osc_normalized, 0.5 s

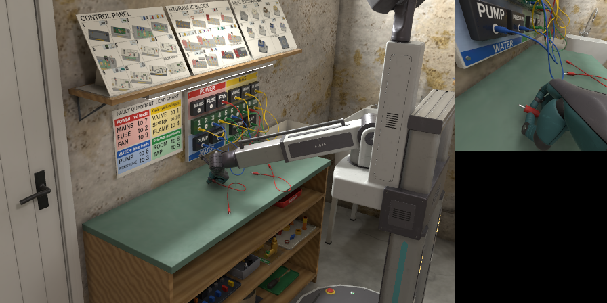R 752 74 10, 50 -3 -86, -10 -100 -2, 0, tips 18 36 104, 19 58 104, 7 33 70, -8 29 64, -17 30 57. Base. Camera -420 1893 1027, 48 -80 -37, -85 -52 2

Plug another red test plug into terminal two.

[-0.004, -0.001, -0.044, 0.000, 0.000, 0.000, 0.99, -0.001, -0.023, 0.017, -0.006, 0.018, 0.012, 0.000, -0.001, 0.035, 0.000, -0.002, 0.022, 0.004, 0.005, 0.024, 0.000, 0.000, 0.000]
